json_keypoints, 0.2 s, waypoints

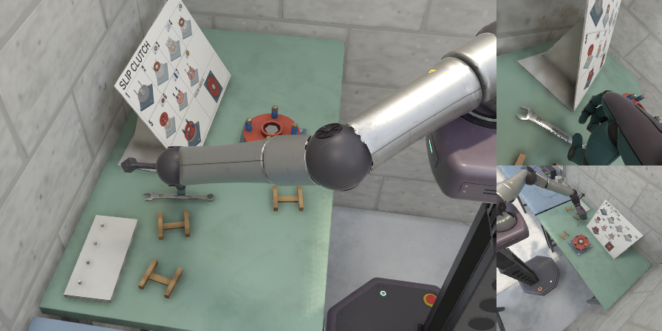R 650 8 919, 3 -8 -100, 12 -99 8, 8, tips 17 31 107, 18 63 108, 6 43 74, -10 41 66, -22 39 59. Base. Camera 360 815 1875, 12 -68 -73, -99 -17 0
{"arm": {"points": [646.3, 17.6, 1038.7, 648.3, 22.0, 918.0, 651.6, -5.3, 920.2], "thumb": [17.4, 30.7, 106.7], "index": [18.0, 63.4, 108.0], "middle": [6.4, 43.3, 73.9], "ring": [-9.9, 40.5, 66.1], "little": [-21.7, 39.3, 59.4]}, "base": [0.0, 0.0, 0.000]}

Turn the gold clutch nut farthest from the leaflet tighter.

{"arm": {"points": [610.1, 16.7, 1065.1, 611.2, 14.7, 944.4, 618.3, -11.5, 948.0], "thumb": [17.4, 30.8, 106.7], "index": [18.1, 63.1, 107.9], "middle": [6.3, 43.4, 73.9], "ring": [-9.9, 40.7, 65.8], "little": [-21.5, 39.3, 59.5]}}
